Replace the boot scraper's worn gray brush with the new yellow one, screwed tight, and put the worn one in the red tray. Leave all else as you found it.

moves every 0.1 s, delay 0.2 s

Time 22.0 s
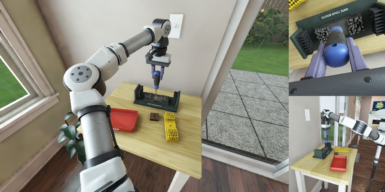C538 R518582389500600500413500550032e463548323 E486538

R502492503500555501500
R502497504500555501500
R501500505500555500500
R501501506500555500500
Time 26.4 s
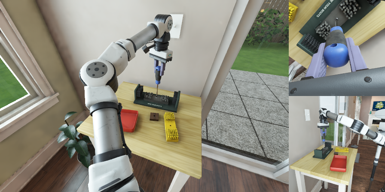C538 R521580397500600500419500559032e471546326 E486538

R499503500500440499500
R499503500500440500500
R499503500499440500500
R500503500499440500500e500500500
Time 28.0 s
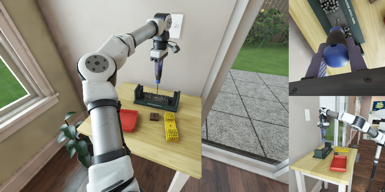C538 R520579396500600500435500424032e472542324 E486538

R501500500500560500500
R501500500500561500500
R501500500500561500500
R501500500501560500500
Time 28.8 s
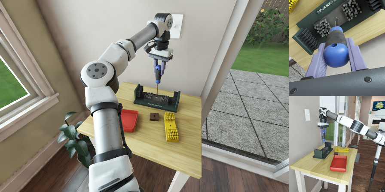C538 R521579396500600501429500570032e471548326 E486538

R500500499500560500500
R499500499500560501500
R500501499500561501500
R500500499500561500500
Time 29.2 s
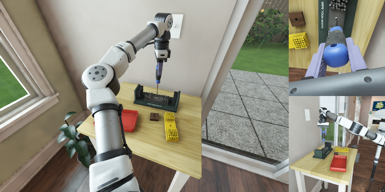C538 R521579396500600500508500600032e471551327 E486538

R499500499500561500500
R499500499500561501500
R499500499500560501500
R499500499500560500500
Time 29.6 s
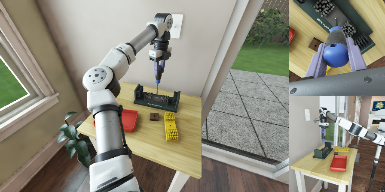C538 R521579396500600500588500548032e471553328 E486538

R499500500500561500500
R499500501500557500500
R499503500500536501500
R500506500500510500500
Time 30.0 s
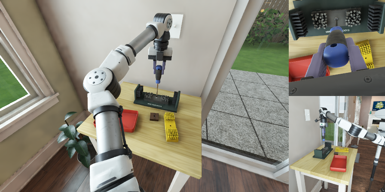C538 R521579395500600500597500474032e470555329 E486538

R500505500500478500500
R501502500500454500500
R501502500500442500500
R501502500500439500500
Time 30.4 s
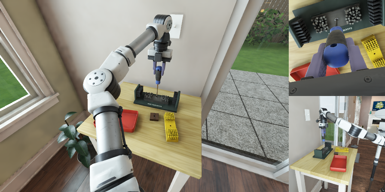C538 R521580395500600500599500485032e470555329 E486538

R500502501499438499500
R500502501499438499500
R501502501499438500500e502500500
R501502501499438500500
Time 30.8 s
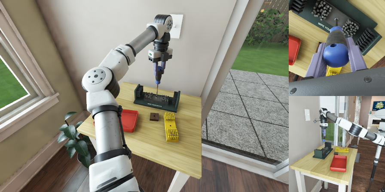C538 R521580396501600500575500566032e470553328 E486538

R500502501499438500500
R500502501500438499500
R500502501500438500500
R500502502499439500500
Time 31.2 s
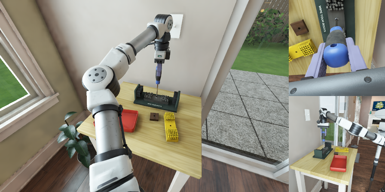C538 R521580396500600500497500600032e470552328 E486538

R499502502499439500500
R499502501500438499500
R499502501500438499500
R499502501499438500500
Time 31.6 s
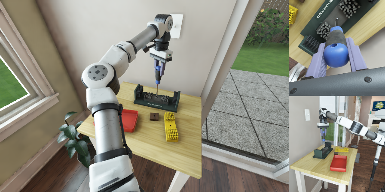C538 R521580397500600500422500562032e471549327 E486538

R499503501499438500500
R499503500500438500500
R498503500500438499500
R499503500500438499500
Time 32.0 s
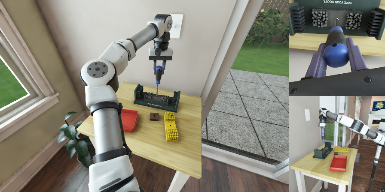C538 R521580397500600500400500490032e471547326 E486538

R499503500499439500500
R500503499499443500500
R500503499500462500500
R500503500
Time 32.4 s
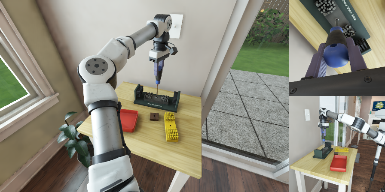C538 R520580397500600500443500418032e471544324 E486538

hold
hold
R500499500
R500496500500503500500
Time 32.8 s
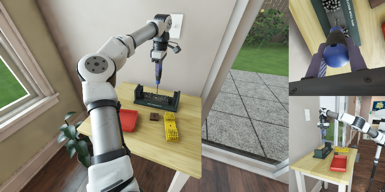C538 R520580396500600500463500407032e471542323 E486538

R500496501500523500500
R501497501500546500500
R501500501500558500500
R501500501500560501500
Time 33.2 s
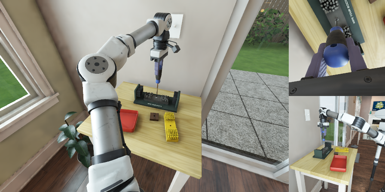C538 R520579396500600500443500418032e472542324 E486538

R501500500500561501500
R502500500500561500500
R501500500500561500500
R501500500500560500500
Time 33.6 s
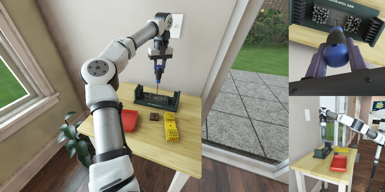C538 R521579397500600500400500501032e472547326 E486538

R501500499500560500500
R501500499500561500500
R501500499501561500500
R501500499501561500500
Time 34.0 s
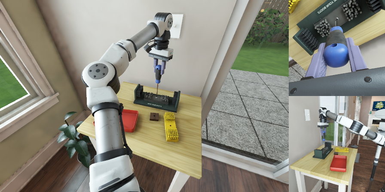C538 R521579396500600500429500570032e472549327 E486538

R500500499500560501500
R499500499500560501500
R499500499500561500500
R499500499500561500500
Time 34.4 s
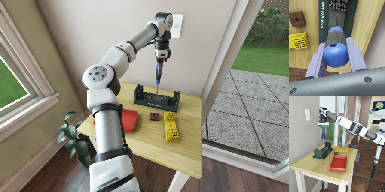C538 R521579396500600500508500600032e471551328 E486538

R499500499500561501500
R500500499500560501500
R499500499500560501500
R499500500500561500500
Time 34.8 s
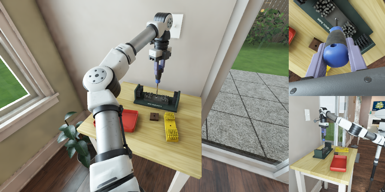C538 R521579395500600500588500548032e471554328 E486538

R499500500500561500500
R499501500500557500500
R499503500500536501500
R500506500500510500500
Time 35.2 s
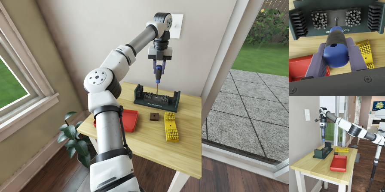C538 R520579395500600500594500465032e471555329 E486538

R501505500500478500500e496494495
R501502500500454500500e499487495
R501502500500442500500
R501502501500439500500
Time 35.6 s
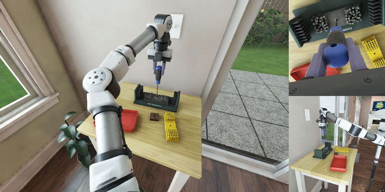C538 R521580396500600500599500485032e470553328 E486538

R501502501500438499500
R501502501500438499500
R500502501500439500500
R500502502499439500500
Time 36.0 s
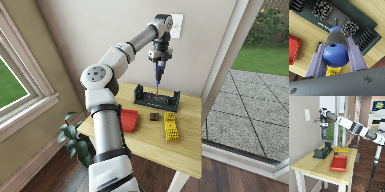C538 R521580396500600500582500558032e470551327 E486538

R500502502499439499500
R500502501500439500500e500499499
R500502501500438500500
R500502502499438500500
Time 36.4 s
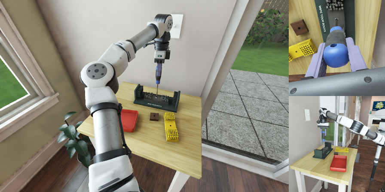C538 R521580396500600500498500600032e471548326 E486538

R499502501499439499500
R499502501500439500500
R499502501500439500500
R499502501500438500500
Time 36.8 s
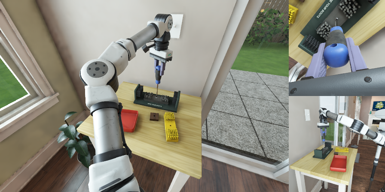C538 R521580396500600500429500570032e471547326 E486538

R498502500500438499500
R498503500500439499500
R499503500499439500500
R500503500499439500500e501498500
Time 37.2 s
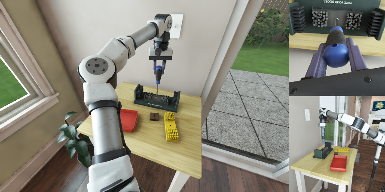C538 R520580397500600501402501479032e471543324 E486538

R500502500499439500500e499505502
R499502499500442499500
R499502500500462499500
hold
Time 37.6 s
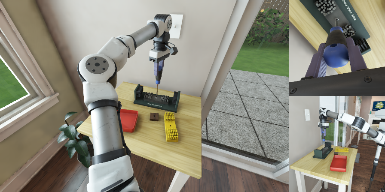C538 R520580396500600500443500418032e472543324 E486538

hold
hold
R500499500
R501496500500504500500
R501496500500524501500
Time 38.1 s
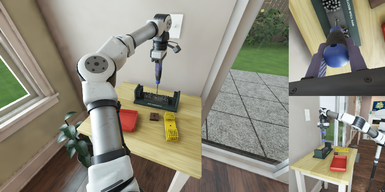C538 R520580396500600500463500407032e471542323 E486538

R501497501500546501500
R501500501500558500500
R500500501500560500500
R501500500500561500500
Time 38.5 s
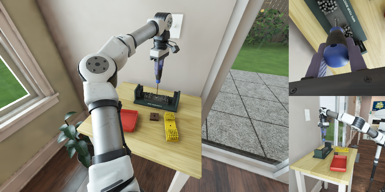C538 R520579396499600500435500424032e472543324 E486538

R501500500500561500500
R501500500500560500500
R501500500500560500500
R501500500501561500500
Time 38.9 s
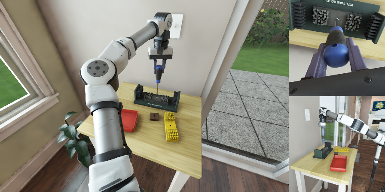C538 R521579397500600500401500512032e472547326 E486538

R501500499501561500500
R501500499500561501500
R501500499500560501500
R500500499500560500500
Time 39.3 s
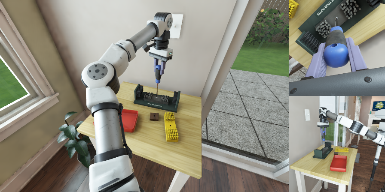C538 R521579396501600500437500578032e471549327 E486538

R500500498500561500500
R500500499500561501500
R500500499500561501500
R499500499500560500500
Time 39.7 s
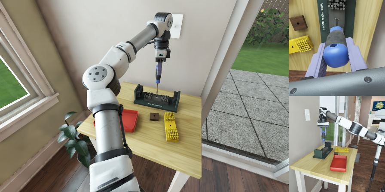C538 R521579396500600500530500595032e471552328 E486538

R498500499500560500500
R499500499500561500500
R499500500500561501500
R499500500501561501500
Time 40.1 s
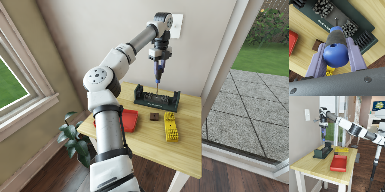C538 R521579396500600500587500549032e471553328 E486538

R499500500500557500500
R499503500500536500500
R500506500500510500500
R501505500500478500500e497493496
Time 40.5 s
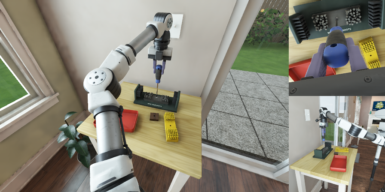C538 R520579395500600499591500459032e471555329 E486538

R501502500500454500500e498488494
R501502500500442500500
R501502501500439499500
R501502501500438499500
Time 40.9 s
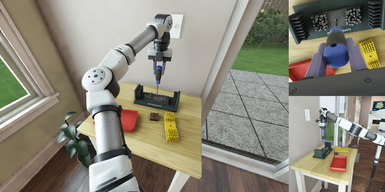C538 R521580395500600500600500496032e470552328 E486538

R501502501499438499500
R501502502499439500500
R501502501500439500500
R500502501500439500500
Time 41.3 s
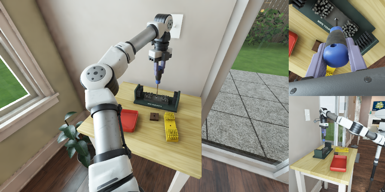C538 R521580396500600500567500574032e471550327 E486538

R499502501500439499500e499499500
R499502502499439499500
R500502502499438500500
R500502501500438500500
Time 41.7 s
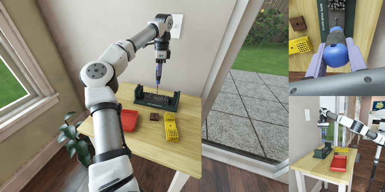C538 R521580396500600500497500600032e471548326 E486538

R499502501500439500500
R498502501500439499500
R499502501499439500500
R499502501499439500500
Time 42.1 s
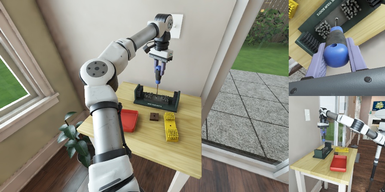C538 R521580397500600500421500562032e471546325 E486538

R499502500500439500500
R498502499500438500500
R499502500500438500500e500498499
R499502500499439500500e499505502
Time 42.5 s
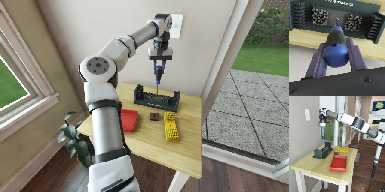C538 R520580397500600501405500469032e472542323 E486538

R499502499499443500500
R499502499500463499500
R500502500500485500500
hold
